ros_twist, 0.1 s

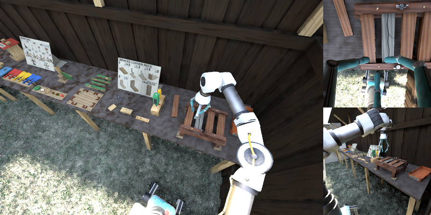R 674 62 256, -1 1 -100, -36 -93 0, 42, tips 0 -28 199, 23 14 199, -23 14 200. Base. Camera 163 32 985, 49 29 -82, 50 -87 0

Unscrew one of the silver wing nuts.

twist: {linear: {x: 0.115, y: -0.022, z: -0.032}, angular: {x: 0.03, y: 0.00, z: -1.90}}
gripper: {position: 0.042}
thumb: {thumb_x: 0.000, thumb_y: 0.000, thumb_z: 0.000}
index: {index_x: 0.000, index_y: 0.000, index_z: 0.000}
middle: {middle_x: 0.000, middle_y: 0.000, middle_z: 0.000}
cmd_vel: {linear: {x: 0.000, y: 0.000}, angular: {z: 0.00}}
